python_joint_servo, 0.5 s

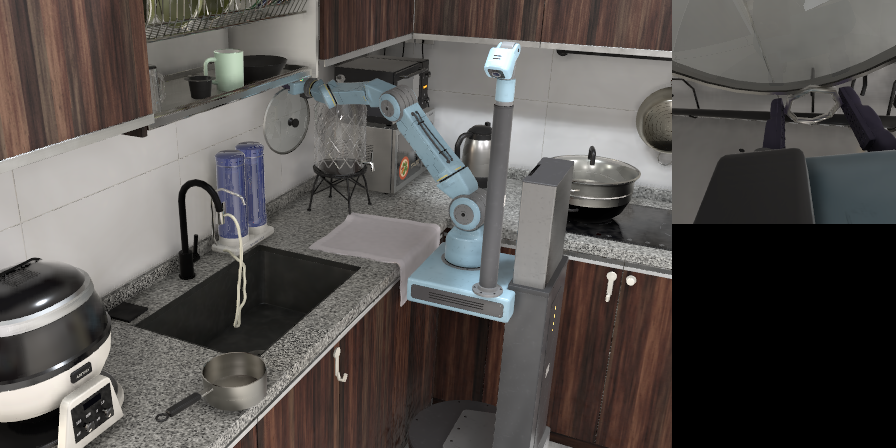R joints 6 38 -19 64 -12 -24 -145, 825 -205 508, 97 -22 12, 22 97 -1, 53. Torso joints 580. Base. Camera -554 2134 1032, 42 -83 -37, -89 -46 0
arm.servo_j([0.105, 0.666, -0.328, 1.124, -0.218, -0.416, -2.523])
arm.gripper.move(0.053)
torso.move(0.580)
base.move(0.000, 0.000, 0.000)

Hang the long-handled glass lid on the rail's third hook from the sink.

arm.servo_j([0.126, 0.776, -0.310, 0.910, -0.284, -0.291, -2.498])
arm.gripper.move(0.044)
